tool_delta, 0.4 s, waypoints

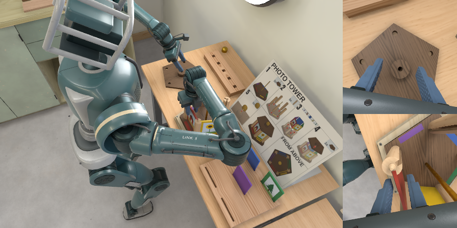R 77 918 632, -1 100 -1, 93 1 37, 26. L 45 974 948, 45 89 -8, -19 1 -98, 59. Base. Camera 1052, -1 83 56, 100 1 0

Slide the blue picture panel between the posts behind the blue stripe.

R488507459 L500500500
